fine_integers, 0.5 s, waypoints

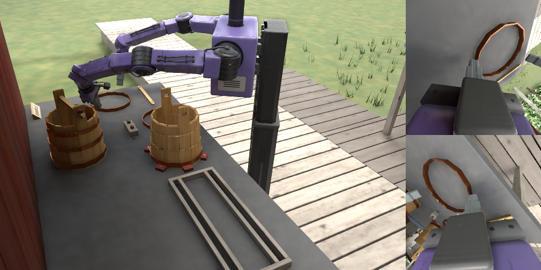R 634 -176 852, 3 46 -89, -7 -88 -46, 0. L 653 80 852, -4 -46 -89, -7 -88 46, 0. Base. Camera -2 1465 1595, 10 -85 -52, -99 -13 1
63434,-17602,85225,-26604,1038,-231,0,65308,7971,85249,26586,-1113,-342,0,0,0,0

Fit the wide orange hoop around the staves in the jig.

63392,-17242,83907,-26602,1050,-239,0,65233,7555,83973,26594,-1106,-327,0,3,0,-4
